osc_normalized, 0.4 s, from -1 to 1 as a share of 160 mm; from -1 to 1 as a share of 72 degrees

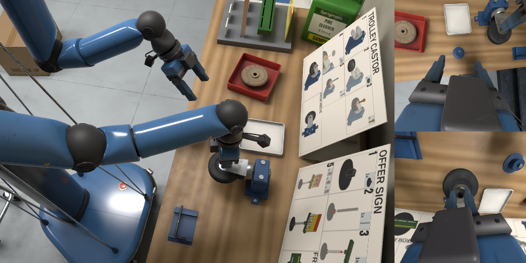R 590 50 123, 0 -1 -100, -25 97 0, 22. L 470 238 185, 56 -15 -82, -25 -97 0, 70. Base. Camera 615 -342 962, -13 48 -87, 98 21 -3

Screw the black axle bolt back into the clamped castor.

[0.001, 0.000, 0.003, 0.000, 0.000, 0.000, 1.00, 0.000, 0.000, 0.000, 0.000, 0.000, 0.000, -0.49, 0.000, 0.000, 0.000]
